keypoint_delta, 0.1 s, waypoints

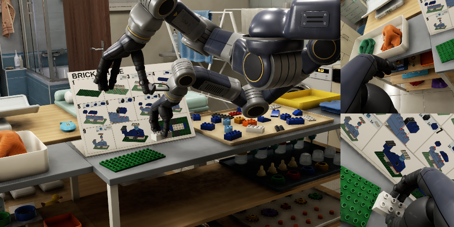R -41 411 1352, 1 100 0, -57 0 82, 26, tips 15 27 124, 24 68 125, 7 68 125, -10 43 56, -22 42 51. L -111 195 1021, 0 100 0, 81 0 -58, 96, tips 15 12 123, 21 -106 124, 4 -106 125, -13 -107 122, -28 -104 102. Base. Camera 487, -1 25 97, 100 3 0

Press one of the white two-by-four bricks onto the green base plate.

R447511468493500514507500486t502524492i498489497m500489496r500500500l500500500 L500500500 B500500500
